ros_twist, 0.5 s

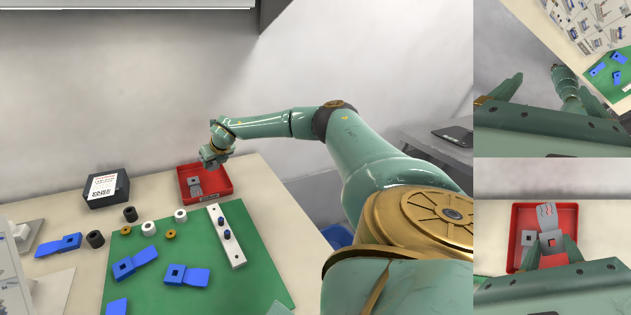R 587 -476 96, 49 -11 -87, -24 -97 -1, 43. L 425 304 402, 0 0 -100, 0 -100 0, 110. Base. Head -49 35. Camera 106 -66 566, 54 -61 -58, -75 -66 0

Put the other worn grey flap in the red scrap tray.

right_twist: {linear: {x: -0.003, y: -0.003, z: -0.117}, angular: {x: 0.00, y: 0.00, z: 0.00}}
right_gripper: {position: 0.033}
left_twist: {linear: {x: 0.000, y: 0.000, z: 0.000}, angular: {x: 0.00, y: 0.00, z: 0.00}}
left_gripper: {position: 0.110}
cmd_vel: {linear: {x: 0.000, y: 0.000}, angular: {z: 0.000}}
head: {pan: 0.00, tilt: 0.00}
